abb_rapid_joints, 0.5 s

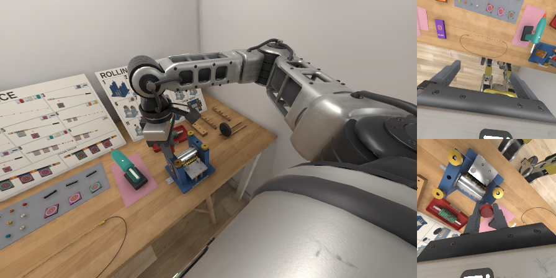R joints 90 42 -87 117 -89 93 -155, 376 -133 154, 0 0 -100, -78 63 0, 28. L joints 136 52 -103 112 -55 102 -119, 342 207 352, 0 0 -100, 0 -100 0, 110. Torso joints 395. Base. Head -40 46. Camera 102 -52 469, 53 -45 -72, -64 -77 0
T_ROB_R: MoveAbsJ [89.5,42.0,-86.6,117.5,-88.9,92.7,-155.4], vmax, fine, tool0;
T_ROB_R: g_MoveTo 28.1;
T_ROB_L: MoveAbsJ [136.1,51.6,-102.6,111.9,-54.8,101.7,-119.0], vmax, fine, tool0;
T_ROB_L: g_MoveTo 110.0;
Set_torso [395.4];
Set_base [0.0,0.0,0.0];
Set_head [-40.1,46.1];

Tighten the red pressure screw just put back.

T_ROB_R: MoveAbsJ [90.4,42.0,-87.5,117.4,-88.5,92.3,-94.1], vmax, fine, tool0;
T_ROB_R: g_MoveTo 0.4;
T_ROB_L: MoveAbsJ [136.5,51.5,-103.0,111.8,-54.6,101.7,-119.2], vmax, fine, tool0;
Set_torso [394.2];
